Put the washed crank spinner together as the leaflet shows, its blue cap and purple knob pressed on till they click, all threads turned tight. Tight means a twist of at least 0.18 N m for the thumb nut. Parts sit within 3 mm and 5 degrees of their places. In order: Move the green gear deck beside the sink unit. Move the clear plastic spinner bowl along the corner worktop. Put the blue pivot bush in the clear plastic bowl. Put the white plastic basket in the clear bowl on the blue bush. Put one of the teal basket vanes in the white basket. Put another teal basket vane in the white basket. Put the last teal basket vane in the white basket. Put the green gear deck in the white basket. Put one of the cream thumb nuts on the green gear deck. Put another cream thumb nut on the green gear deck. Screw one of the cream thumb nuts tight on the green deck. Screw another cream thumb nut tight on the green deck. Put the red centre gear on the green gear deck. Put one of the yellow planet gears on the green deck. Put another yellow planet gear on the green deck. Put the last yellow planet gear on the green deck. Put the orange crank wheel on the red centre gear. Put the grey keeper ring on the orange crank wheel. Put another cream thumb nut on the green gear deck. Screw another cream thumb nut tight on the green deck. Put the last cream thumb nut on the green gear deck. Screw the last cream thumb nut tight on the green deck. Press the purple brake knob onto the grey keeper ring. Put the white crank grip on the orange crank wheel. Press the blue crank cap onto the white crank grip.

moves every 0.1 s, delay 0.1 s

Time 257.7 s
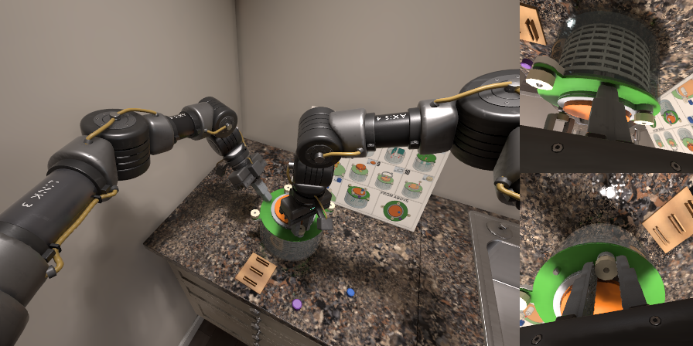C544 R526640338500600500410500457023e578547319 L506643366556576468549500587000e438569335

hold
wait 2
R500500500500500500512
hold
hold
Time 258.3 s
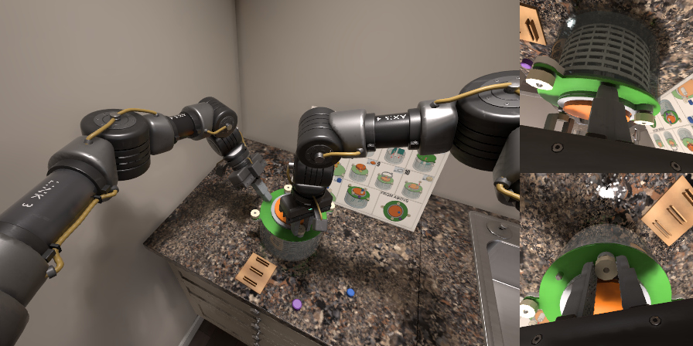C544 R526640338500600500407500462029e578547319 L506643366556576468549500587000e438569335

hold
R500501501500496500500
R500500501500477500500
R500500500500456500500e496489499
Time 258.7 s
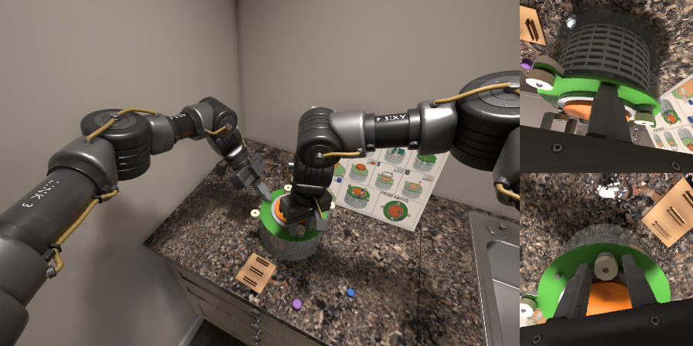C544 R526641338500600500410500457035e578547319 L506643366556576468549500587000e438569335

R500500500500445500500
R500500500500443500500
R500499501500443500500e495485498
R500500500500442500500
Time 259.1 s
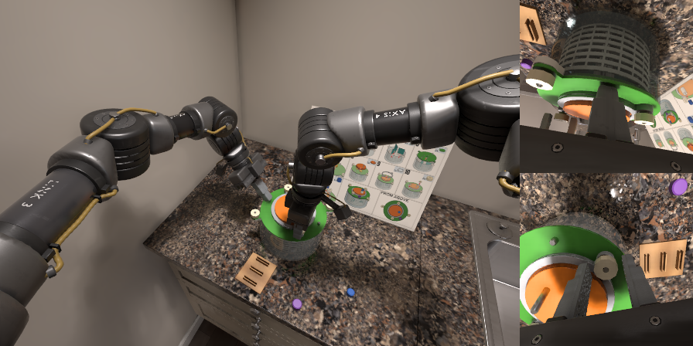C544 R525640338500600500467500406035e576542318 L506643366556576468549500587000e438569335

R500500500500443500500
R501500500500444500500e492486498
R500500501500443500500
R500500500500443500500
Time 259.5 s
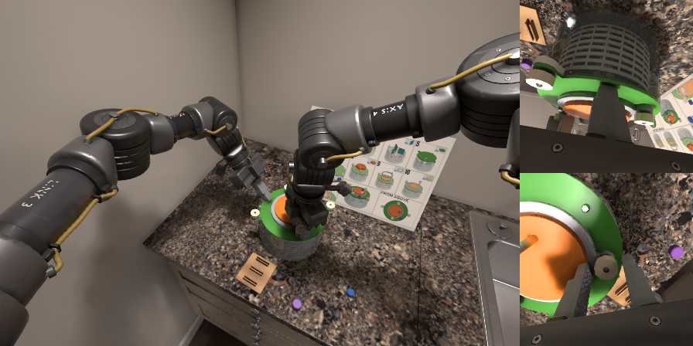C544 R526640338500600500548500412035e573537317 L506643366556576468549500587000e438569335

R500500500500442500500
R501500501500442500500e497495499
R500500501500443500500e501500500
R500500500500444500500
